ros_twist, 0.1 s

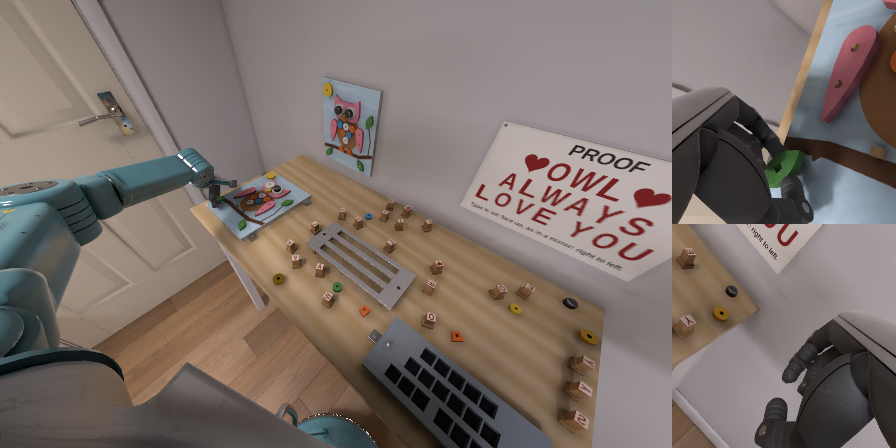R 330 -473 166, 0 0 -100, 99 -17 0, 9, tips 18 29 106, 18 64 108, 7 43 74. L 544 632 23, -12 15 -98, -78 -62 0, 9, tips 17 -29 107, 18 -62 107, 7 -44 66. Base. Head 23 46. Camera 160 31 520, 64 27 -72, 39 -92 0

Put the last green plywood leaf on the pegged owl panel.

right_twist: {linear: {x: 0.000, y: 0.000, z: 0.000}, angular: {x: 0.00, y: 0.00, z: 0.00}}
right_gripper: {position: 0.009}
right_thumb: {thumb_x: 0.000, thumb_y: 0.000, thumb_z: 0.000}
right_index: {index_x: 0.000, index_y: 0.000, index_z: 0.000}
right_middle: {middle_x: 0.000, middle_y: 0.000, middle_z: 0.000}
left_twist: {linear: {x: 0.002, y: 0.006, z: -0.017}, angular: {x: 0.00, y: 0.00, z: 0.00}}
left_gripper: {position: 0.007}
left_thumb: {thumb_x: 0.000, thumb_y: 0.000, thumb_z: 0.000}
left_index: {index_x: 0.000, index_y: 0.000, index_z: 0.000}
left_middle: {middle_x: 0.000, middle_y: 0.000, middle_z: 0.000}
cmd_vel: {linear: {x: 0.000, y: 0.000}, angular: {z: 0.00}}
head: {pan: 0.00, tilt: 0.00}
